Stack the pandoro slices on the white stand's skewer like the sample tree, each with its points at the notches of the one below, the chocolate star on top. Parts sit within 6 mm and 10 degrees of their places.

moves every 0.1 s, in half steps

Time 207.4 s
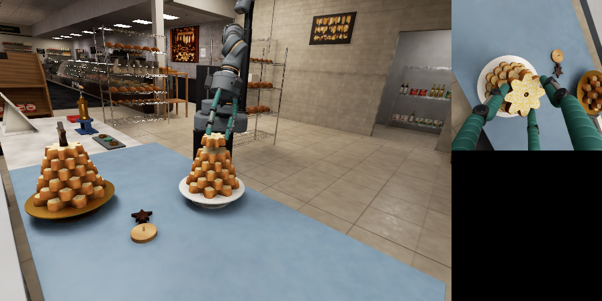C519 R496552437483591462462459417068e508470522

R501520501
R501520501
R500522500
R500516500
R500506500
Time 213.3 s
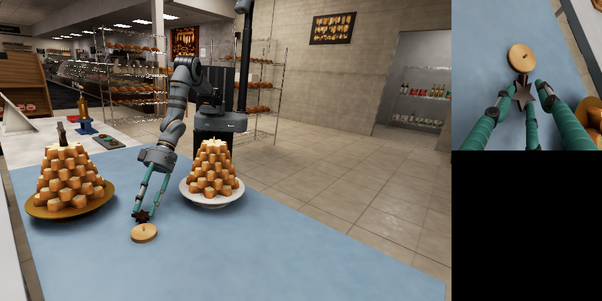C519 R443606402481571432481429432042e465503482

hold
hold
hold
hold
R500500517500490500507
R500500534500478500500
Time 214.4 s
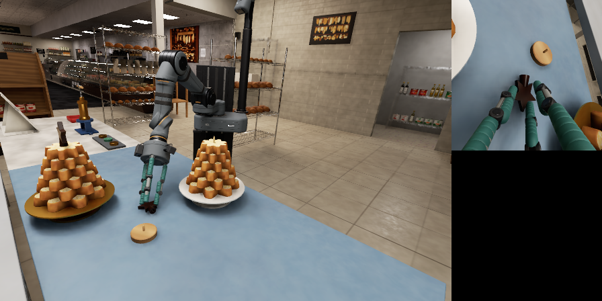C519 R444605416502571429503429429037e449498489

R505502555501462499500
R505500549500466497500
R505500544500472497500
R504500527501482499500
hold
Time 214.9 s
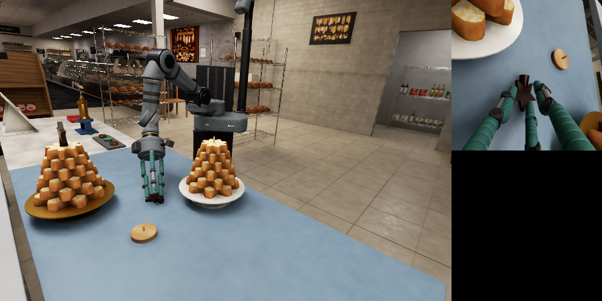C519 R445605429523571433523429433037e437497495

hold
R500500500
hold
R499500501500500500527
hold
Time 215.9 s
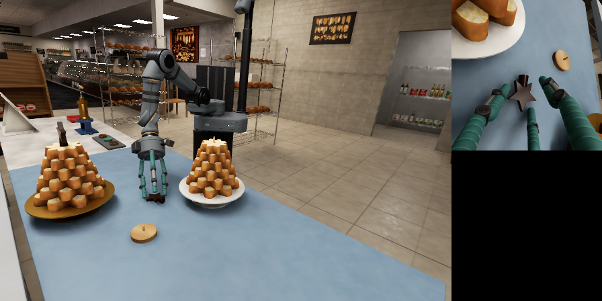C519 R445606429523571434523430433065e437497495

hold
R500496500
R499482501
R497468503499502501500
R497458503503506508500
R497458503506512517500
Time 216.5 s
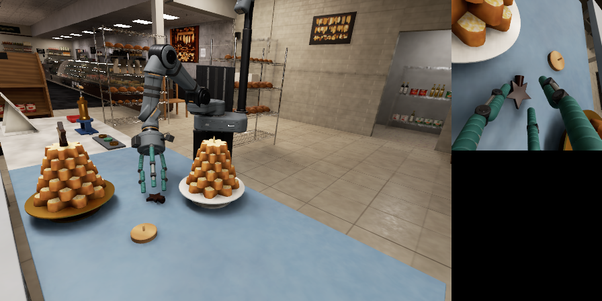C519 R444601430521571433523430432065e440492498

R497474497511520525500
R496494496519526532500
R496506496526528534500
R496506499527526530500
R499504501524520518500
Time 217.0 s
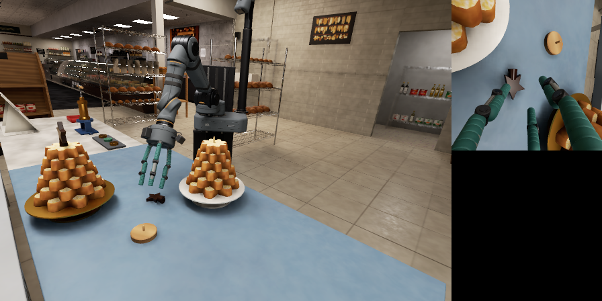C519 R443597429490582444523447418065e463484496

R504504501518514510500
R501502499516512507500
R500502500516512507500
R497500506516512507500
R493502504523516505500
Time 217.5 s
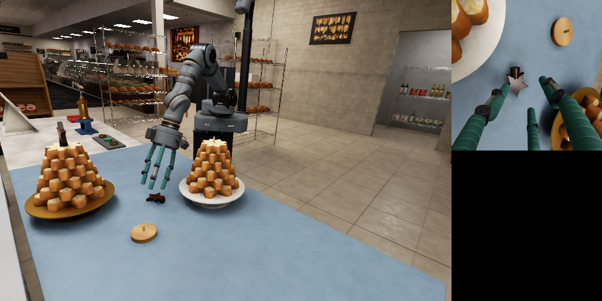C519 R444597429477590462515465408065e479491496

R492504500534524503500
R497506497538528495500
R501506496537530486500
R504506496528530472500
R507508496517530463500
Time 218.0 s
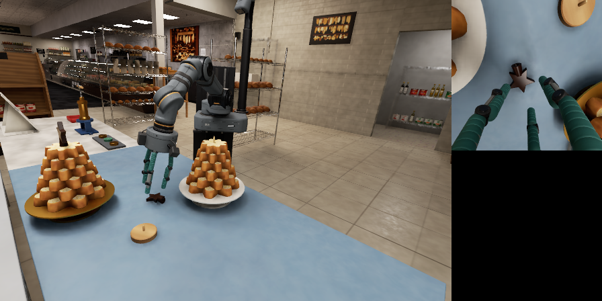C519 R444598429483598497490495401065e474504483

R508508494504528462500
R511506491493522468500
R507502493490514479500
hold
hold
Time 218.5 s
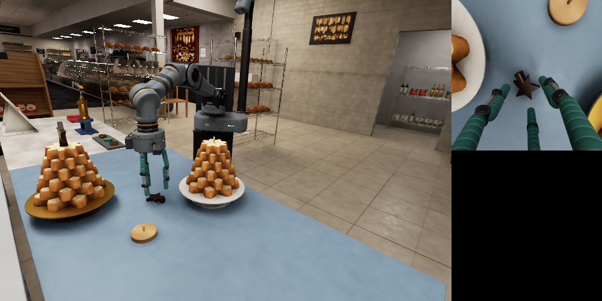C519 R446599427505600497472499404065e463508481

hold
hold
R501510504
R500520508
R500526508
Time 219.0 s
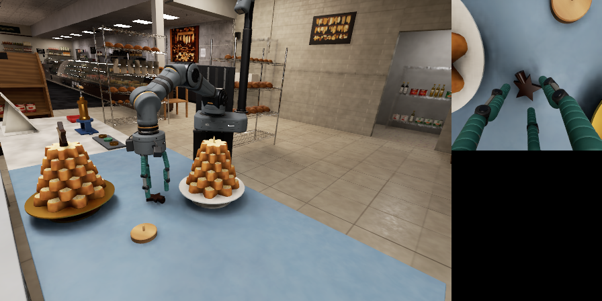C519 R446602428506600497473498404065e463508482

R500526506
R501524504
R500520503
R500518500
R500518500
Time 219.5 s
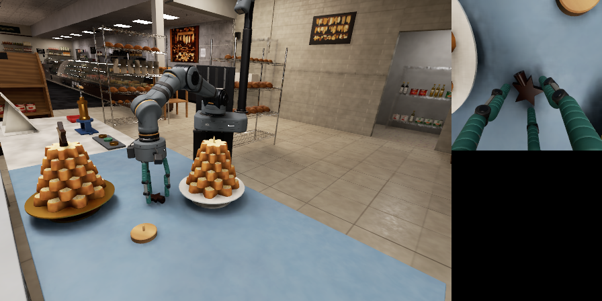C519 R446608429506600497472498404065e463511481

R500512500
hold
hold
R500504500499500499473
hold
hold
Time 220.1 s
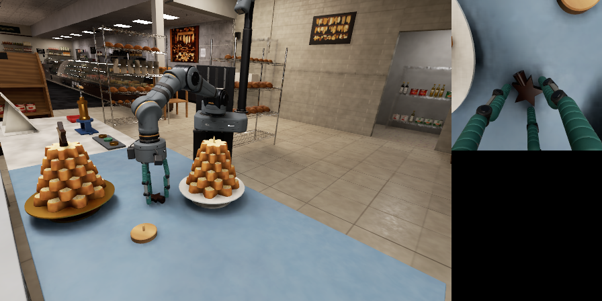C519 R446609429505600497472498404059e463511481

hold
hold
R504504496
hold
hold
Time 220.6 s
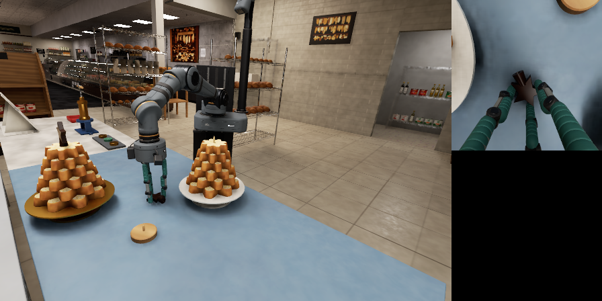C519 R446609429505600496472498404043e463511481

hold
hold
R501486499
R501466499
R499442501501500501500
R500428506503498503500
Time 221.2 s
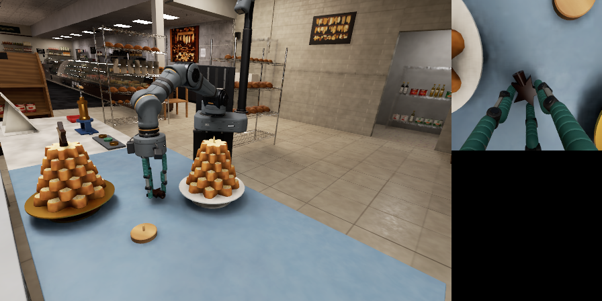C519 R446602429505600496472498404042e464507482

R500420514506492508500
R500416525510488513500
R502420535514482520500
R502428544516478524500
R503434545516478527500
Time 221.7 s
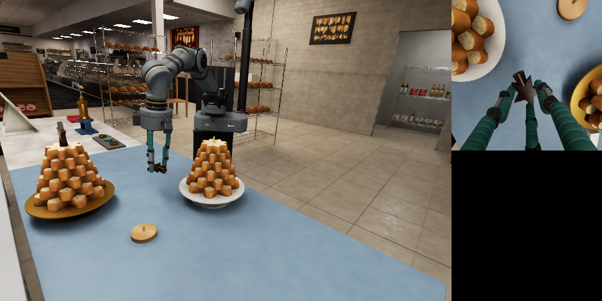C519 R446582435493600503483501401042e471494488

R503434545514478528500
R502432547513476530500
R500432545513476530500
R500432545512478531500
R500432542509478531500
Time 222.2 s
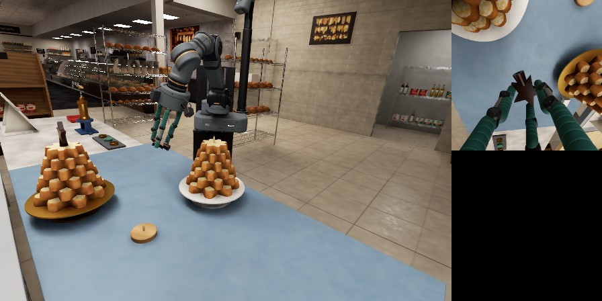C519 R447562449464593508505511401042e486481499

R500432542507478530500
R502432544507478530500
R503432542506478531500
R505432538504478532500
R509438534503478531500
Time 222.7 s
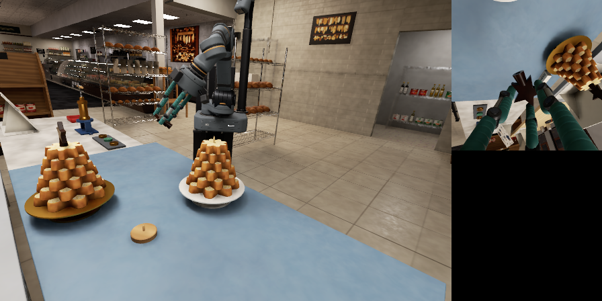C519 R447546459441580502520517404042e499471516

R513446527502478530500
R519454518500478531500
R526460511499476530500
R533468501496476530500
R540476494495476528500e541498532
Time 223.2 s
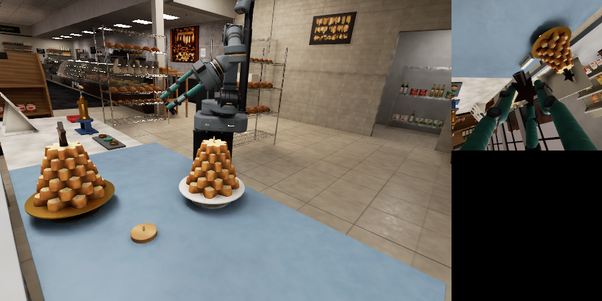C519 R453532465421558484537524410042e509467531

R548486483495476528500
R554494477493476527500
R561504467492476526500
R565512460490474524500
R572516453487474524500
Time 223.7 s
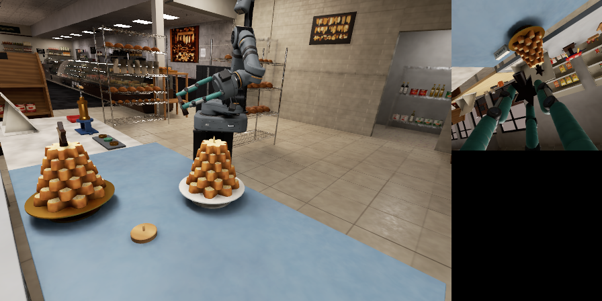C519 R468531457415535461550529418042e520468531

R575520453486474523500
R576520451486472523500
R572520453487474521500
R569518456486476520500
R565516460486476517500
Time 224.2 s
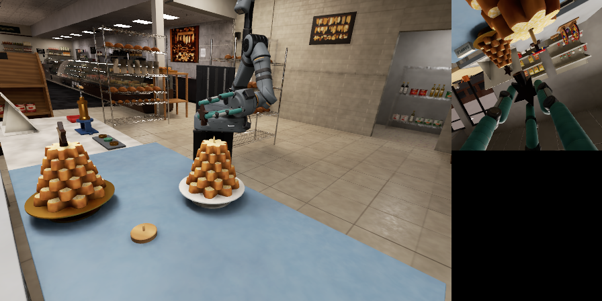C519 R488536445422511438562530427042e533478518

R552514467489480514500
R538510476490486510500
R520506486494492506500
hold
hold
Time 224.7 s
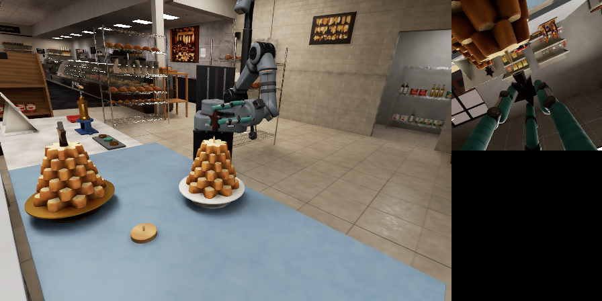C519 R497538439429500430567531432042e538484511

hold
hold
hold
R499510501
R499518501
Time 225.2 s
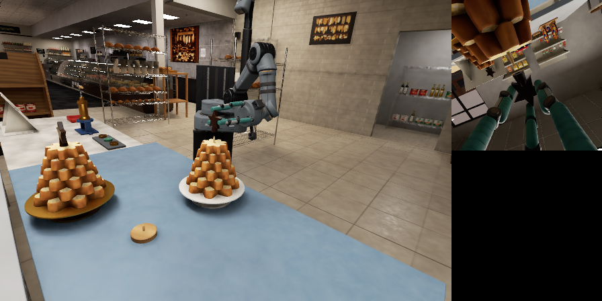C519 R496539439429500430567531432042e538485511

R499522501
R499520501
R500518500
R500518500
R500518500
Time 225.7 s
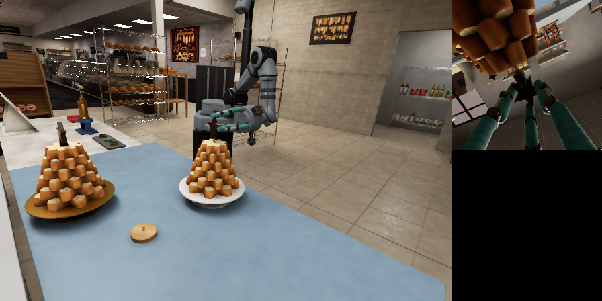C519 R496545439429500430567531432042e540489507

R500516500
R500516500
R500516500
R500510500
hold
